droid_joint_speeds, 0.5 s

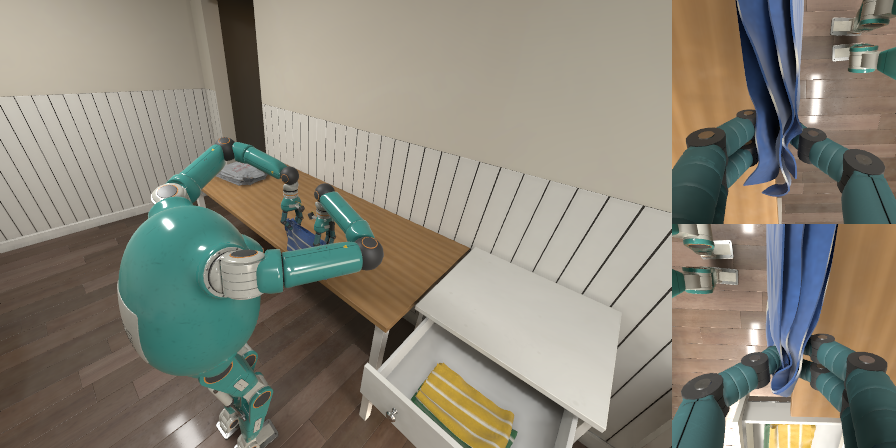R joints 84 48 -59 107 91 -100 71, 414 -105 1009, 0 -1 -100, 100 9 0, 0, tips 0 -7 143, 12 10 145, -12 10 146. L joints 108 54 -91 107 -74 76 -113, 416 98 1011, 0 -1 -100, -100 8 0, 0, tips 0 8 145, 12 -8 146, -12 -9 145. Torso joints 487. Base. Camera -204 -742 1666, 62 58 -52, 70 -71 5

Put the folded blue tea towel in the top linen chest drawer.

[0.00, 0.00, 0.00, 0.00, 0.00, 0.00, 0.00, 1.00, 0.000, 0.000, 0.000, 0.000, 0.000, 0.000, 0.000, 0.000, 0.000, 0.00, 0.00, 0.00, 0.00, 0.00, 0.00, 0.00, 1.00, 0.000, 0.000, 0.000, 0.000, 0.000, 0.000, 0.000, 0.000, 0.000, 0.000, -0.037, -0.140, 0.000]
